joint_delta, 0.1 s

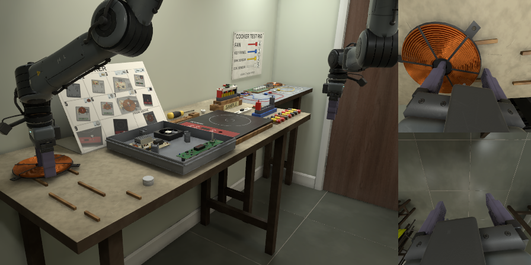R joints -6 -2 37 92 -27 -86 -51, 330 -437 895, 0 0 -100, 65 -76 0, 88. L joints 6 22 35 51 -37 -64 -82, 343 578 825, 0 -1 -100, -97 -22 0, 78. Torso joints 656. Base. Camera -581 511 1195, 88 -37 -30, -39 -92 2

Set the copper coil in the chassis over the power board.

L500500500500500500500460 B500500500
